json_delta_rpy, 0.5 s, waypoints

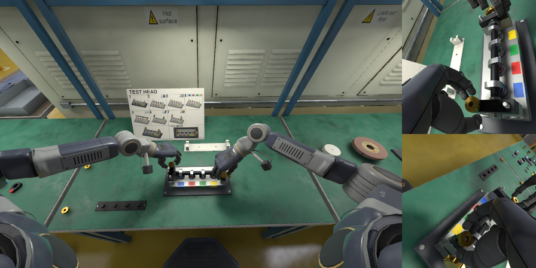R 395 -105 122, 0 0 -100, -31 95 0, 31, tips 15 24 125, 23 70 125, 6 70 125, -10 40 65, -21 39 59. L 449 127 121, 0 1 -100, -48 88 1, 32, tips 15 -23 124, 24 -70 125, 7 -70 125, -10 -40 66, -22 -39 59. Base. Camera 112 -1 710, 66 -1 -75, -2 -100 0

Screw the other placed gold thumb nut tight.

{"right": {"position": {"x": 0.1, "y": 0.3, "z": 0.3}, "rotation": {"roll": 0.2, "pitch": 0.1, "yaw": 36.3}, "thumb": {"thumb_x": 0.1, "thumb_y": 0.0, "thumb_z": 0.0}, "index": {"index_x": -0.1, "index_y": -0.7, "index_z": 0.1}, "middle": {"middle_x": 0.0, "middle_y": 0.2, "middle_z": 0.1}, "ring": {"ring_x": -0.1, "ring_y": 0.0, "ring_z": -0.1}, "little": {"little_x": 0.3, "little_y": 0.0, "little_z": 0.0}}, "left": {"position": {"x": -0.9, "y": -1.3, "z": -0.3}, "rotation": {"roll": -0.1, "pitch": 0.2, "yaw": 35.5}, "thumb": {"thumb_x": 0.5, "thumb_y": -0.8, "thumb_z": 0.2}, "index": {"index_x": 0.0, "index_y": 0.3, "index_z": 0.0}, "middle": {"middle_x": 0.0, "middle_y": -0.1, "middle_z": 0.0}, "ring": {"ring_x": 0.0, "ring_y": 0.3, "ring_z": -0.4}, "little": {"little_x": 0.2, "little_y": 0.0, "little_z": 0.0}}, "base": {"forward": 0.0, "left": -0.1, "turn_left": 0.0}}
